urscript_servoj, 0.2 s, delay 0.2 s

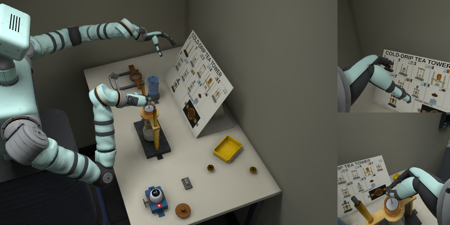R joints 43 14 -25 131 39 -133 149, 508 -72 1027, 57 54 -62, 69 -73 0, 1, tips 13 29 105, 13 48 106, 6 37 54. L joints 61 49 -32 95 56 -74 122, 678 175 1039, 45 -62 -64, -81 -59 0, 81, tips 13 11 103, 18 -89 104, 3 -89 105. Torso joints 222. Base. Camera 272 -1002 2012, 22 63 -75, 94 -34 -1
servoj([0.7443, 0.2389, -0.4440, 2.2901, 0.6891, -2.3150, 2.5934]) # right
rq_move(253) # right
set_thumb([0.013, 0.029, 0.105]) # right
set_index([0.013, 0.048, 0.106]) # right
set_middle([0.006, 0.037, 0.054]) # right
servoj([1.0649, 0.8504, -0.5586, 1.6628, 0.9763, -1.2968, 2.1303]) # left
rq_move(0) # left
set_thumb([0.013, 0.011, 0.103]) # left
set_index([0.018, -0.089, 0.104]) # left
set_middle([0.003, -0.089, 0.105]) # left
set_torso([0.222])
set_base([0.000, 0.000, 0.0000])

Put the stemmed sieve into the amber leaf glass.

servoj([0.6832, 0.3458, -0.5529, 2.2695, 0.5866, -2.1442, 2.6261]) # right
rq_move(255) # right
set_thumb([0.014, 0.037, 0.103]) # right
set_index([0.014, 0.040, 0.103]) # right
set_middle([0.006, 0.037, 0.055]) # right
servoj([1.0652, 0.8507, -0.5583, 1.6623, 0.9771, -1.2967, 2.1299]) # left
set_base([0.000, 0.000, 0.0001])
